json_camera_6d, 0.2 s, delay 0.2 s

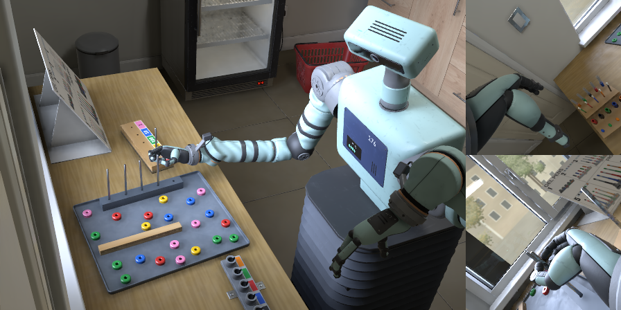R -222 21 1599, -44 42 -80, -89 -32 32, 4, tips 15 27 91, 15 50 92, 6 36 62. L 216 180 945, -6 78 62, 92 -20 34, 81, tips 13 10 103, 18 -89 104, 3 -90 105. Base. Camera 1137, 6 -78 -62
{"right": {"position": [-0.222, 0.021, 1.599], "rotation": [0.119, -0.852, -0.510, -0.891, -0.318, 0.324], "gripper": 0.004, "thumb": [0.015, 0.027, 0.091], "index": [0.015, 0.050, 0.092], "middle": [0.006, 0.036, 0.062]}, "left": {"position": [0.216, 0.180, 0.945], "rotation": [-0.390, -0.587, 0.710, 0.919, -0.199, 0.341], "gripper": 0.081, "thumb": [0.013, 0.010, 0.103], "index": [0.018, -0.089, 0.104], "middle": [0.003, -0.090, 0.105]}, "base": [0.000, 0.000, 0.000]}

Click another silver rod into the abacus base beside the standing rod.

{"right": {"position": [-0.222, 0.021, 1.599], "rotation": [0.118, -0.852, -0.510, -0.891, -0.318, 0.324], "gripper": 0.000, "thumb": [0.015, 0.032, 0.091], "index": [0.016, 0.043, 0.092], "middle": [0.006, 0.037, 0.062]}, "left": {"position": [0.216, 0.180, 0.945], "rotation": [-0.390, -0.588, 0.709, 0.919, -0.198, 0.341], "gripper": 0.081, "thumb": [0.013, 0.010, 0.103], "index": [0.018, -0.089, 0.104], "middle": [0.003, -0.090, 0.105]}, "base": [0.000, 0.000, 0.000]}
